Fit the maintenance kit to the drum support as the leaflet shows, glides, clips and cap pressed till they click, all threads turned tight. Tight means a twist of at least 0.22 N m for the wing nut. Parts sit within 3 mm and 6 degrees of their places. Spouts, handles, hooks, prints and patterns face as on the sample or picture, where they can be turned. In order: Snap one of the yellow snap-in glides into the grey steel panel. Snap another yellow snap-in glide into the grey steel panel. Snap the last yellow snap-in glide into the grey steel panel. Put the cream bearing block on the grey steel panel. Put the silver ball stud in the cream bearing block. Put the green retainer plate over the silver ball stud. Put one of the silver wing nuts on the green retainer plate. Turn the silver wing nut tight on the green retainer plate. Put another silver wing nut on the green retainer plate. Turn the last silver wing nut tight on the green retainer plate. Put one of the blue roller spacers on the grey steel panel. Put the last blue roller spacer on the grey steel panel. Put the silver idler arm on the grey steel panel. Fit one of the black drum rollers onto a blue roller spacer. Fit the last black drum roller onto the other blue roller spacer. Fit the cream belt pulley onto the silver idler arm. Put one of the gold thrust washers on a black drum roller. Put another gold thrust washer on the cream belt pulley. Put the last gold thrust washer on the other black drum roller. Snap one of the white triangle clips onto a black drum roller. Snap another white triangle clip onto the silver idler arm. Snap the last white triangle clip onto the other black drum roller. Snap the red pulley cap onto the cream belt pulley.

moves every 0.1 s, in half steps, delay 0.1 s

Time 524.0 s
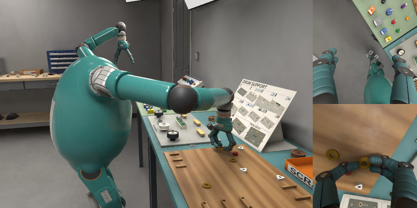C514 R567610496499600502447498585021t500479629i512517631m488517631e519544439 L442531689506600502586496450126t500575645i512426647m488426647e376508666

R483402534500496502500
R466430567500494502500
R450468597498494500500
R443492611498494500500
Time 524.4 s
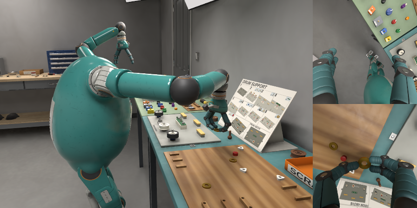C514 R562594506499600502445498583021t500479629i512517631m488517631e521537441 L442531689506600502586496450126t500575645i512426647m488426647e376508666

R444498613500494500500
R442500613500494502500
R441500611500494502500
R441500611502494500500
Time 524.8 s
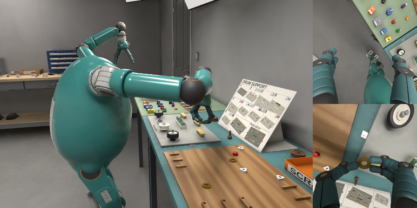C514 R550593531499600501441498581021t500479629i512517631m488517631e529541456 L442531689505600502586496450126t500575645i512426647m488426647e376508666

R443500611502494500500
R443502611500494502500
R444500613500494502500
R443500611502494500500
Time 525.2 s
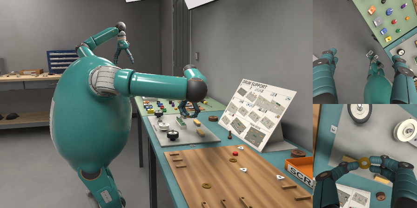C514 R537593555498600501438498578021t500479629i512517631m488517631e534544477 L442531689505600502586496450126t500575645i512426647m488426647e376508666

R443500609502494500500
R442500613500494500500
R443500611500494500500
R443500611502494500500
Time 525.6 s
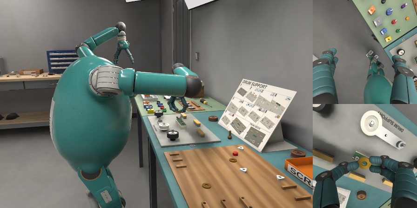C514 R525593580498600501434498575021t500479629i512517631m488517631e534545502 L442531689505600502586497450126t500575645i512426647m488426647e376508666

R443500611502494500500
R442500613502494500500
R444500613502494500500
R444500613502494500500
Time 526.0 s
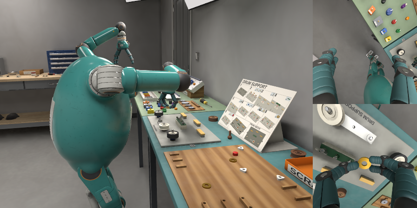C514 R513593604498600501431498572021t500479629i512517631m488517631e525543526 L442531689505600502586497450126t500575645i512426647m488426647e376508666

R445502609500496498500
R452516594502496498500
R462528574502496500500
R480534542
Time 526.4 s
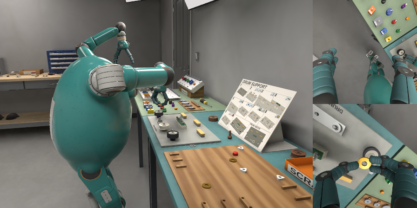C514 R502595625498600501428498570021t500479629i512517631m488517631e508540548 L441531690506600502586496450126t500575645i512426647m488426647e376508666

R493532517
R502520502
R502508500
hold
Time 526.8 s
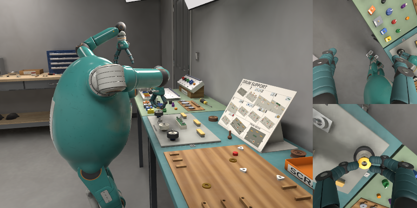C514 R500601629498600501428498569021t500479629i512517631m488517631e501542554 L442531689505600502586496450126t500575645i512426647m488426647e376508666

R500500500
hold
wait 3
Rt500508495
hold
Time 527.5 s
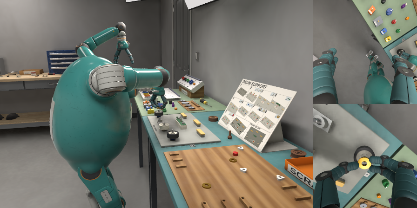C514 R500601629498600502428498569021t500479629i512517631m488517631e502542553 L442531689506600502586496450126t500575645i512426647m488426647e376508666

hold
R500502500496500496500
R498504500491500491500
R496506500491498491500
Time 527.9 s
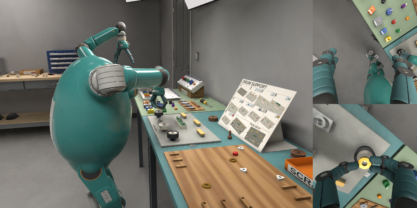C514 R500601629500600499428500569021t500479629i512517631m488517631e501542554 L442531689506600502586496450126t500575645i512426647m488426647e376508666

R498508500
R500512500498500498500
R502512500
R500510500
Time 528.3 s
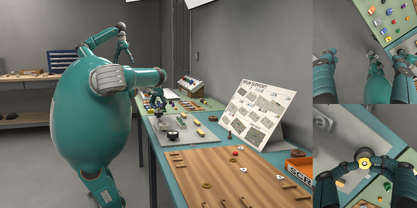C514 R500603629503600496428505569021t500479629i512517631m488517631e497541557 L442531689506600502586496450126t500575645i512426647m488426647e376508666

R498510500
R500510500
R500510500
R500510500
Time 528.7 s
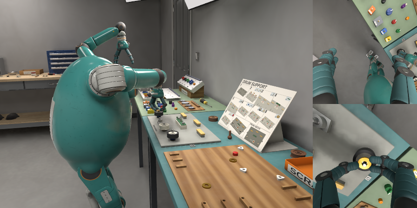C514 R500605629503600496428505569021t500479629i512517631m488517631e497543557 L442531689506600502586496450126t500575645i512426647m488426647e376508666

R500512500
R500512500
R500500500
hold
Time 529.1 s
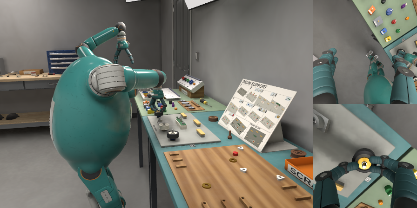C514 R500607629503600496428505569021t500479629i512517630m488517630e496543557 L441531689506600502586496450126t500575645i512426647m488426647e376508666

hold
hold
hold
hold
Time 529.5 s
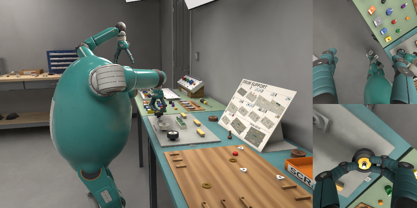C514 R500606629503600496428505569021t500479629i512517631m488517631e496543557 L442531689506600502586496450126t500575645i512426647m488426647e376508666

hold
Rt500504498i500497499m500497499
Rt500499500i500501500m500501500
Rt500498500i500502500m500502500
Rt500497500i500503500m500503500
Rt500495500i500505500m500505500
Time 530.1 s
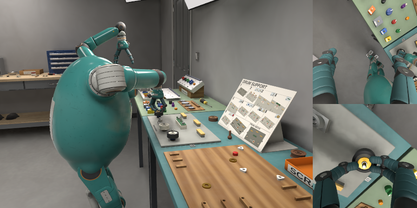C514 R500606629503600496428505569022t500478629i512517631m488517631e496543557 L442531689506600502586496450126t500575645i512426647m488426647e376508666

Rt500494500i500508500m500508500
Rt500496500
hold
Rt500500501
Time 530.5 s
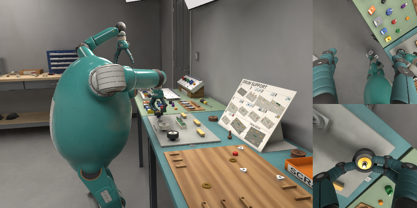C514 R500606629503600496428505569034t500473629i512524630m488524630e496543557 L442531689506600502586496450126t500575645i512426647m488426647e376508666

Rm500502500
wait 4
Rm500500501
hold
R502478498
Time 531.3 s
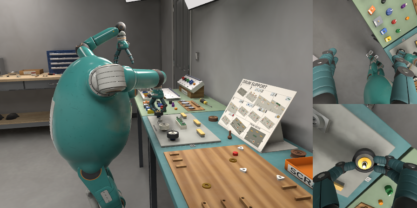C514 R500606629503600496428505569037t500473630i512526630m488526630e496543557 L442531689506600502586496450126t500575645i512426647m488426647e376508666

R503446494
R514432473
R531442437500500502500m500500499
R546460408
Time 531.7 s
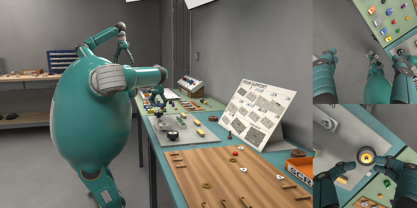C514 R501597627504600496428505569037t500473630i512526630m488526631e501539554 L441531690506600502586496450126t500575645i512426647m488426647e376508666

R555482391500500502500
R556496383500500502500
R558502381
R560502380
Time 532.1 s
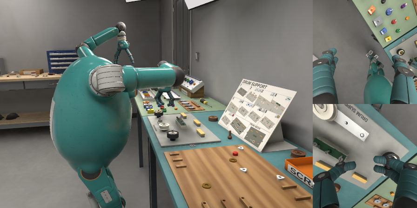C514 R512592605503600497428504569037t500473630i512526630m488526630e522539533 L442531689506600502586496450126t500575645i512426647m488426647e376508666

R560502380500500502500e550516379
R558502381
R558502383500500502500
R558500383
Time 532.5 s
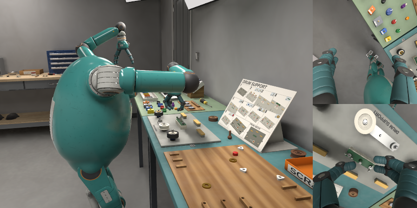C514 R524592579503600498428503569037t500473630i512526630m488526630e533542506 L442531689506600502586496450126t500575645i512426647m488426647e376508666

R558500383498500502500
R558500383
R558500383500500502500
R558500385
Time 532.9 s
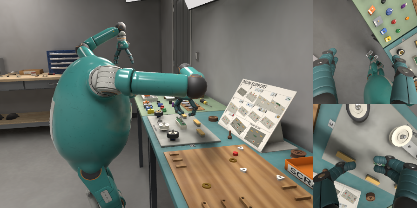C514 R537592553501600498428502569037t500473630i512526630m488526630e535541480 L442531689506600502586496450126t500575645i512426647m488426647e376508666

R558500385
R558500385500500502500
R558500383
R558500383
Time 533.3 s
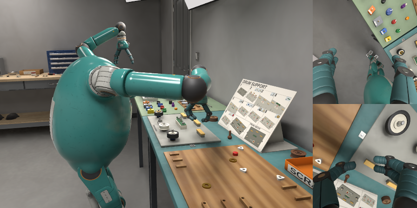C514 R549592528500600499427501569037t500473630i512526630m488526630e529539457 L442531689506600502586496450126t500575645i512426647m488426647e376508666

R558502383500500500500
R560500382
R560500382
R560506384500500500500
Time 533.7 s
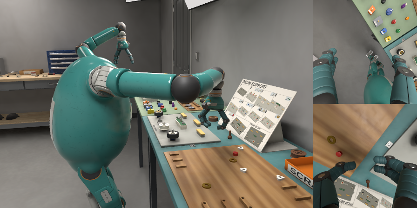C514 R561592503499600500427499569037t500473630i512526630m488526630e520535441 L442531689506600502586496450126t500575645i512426647m488426647e376508666

R556522387
R544544410502500500500
R527568445
R512576477
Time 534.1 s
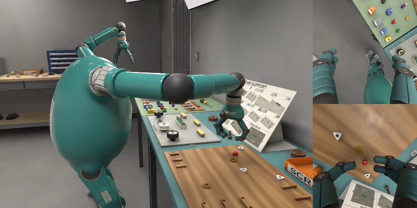C514 R573597480499600501428498569037t500473630i512526630m488526630e514535433 L442531689506600502586496450126t500575645i512426647m488426647e376508666

R503562494
R500536500
hold
hold
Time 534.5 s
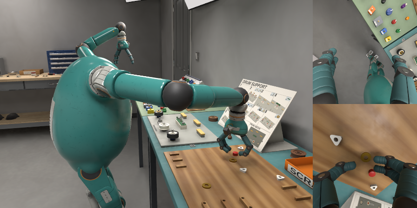C514 R574610476499600501427498569037t500473630i512526630m488526630e514540433 L442531689506600502586496450126t500575645i512426647m488426647e376508666

R500500502
hold
hold
hold
R500522500
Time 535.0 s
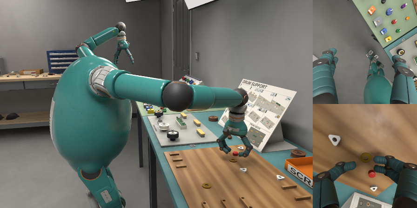C514 R574610477499600501427499569037t500473630i512526630m488526630e514540433 L442531689506600502586496450126t500575645i512426647m488426647e376508666

R498542502
R498542502
R500526500
R500512500
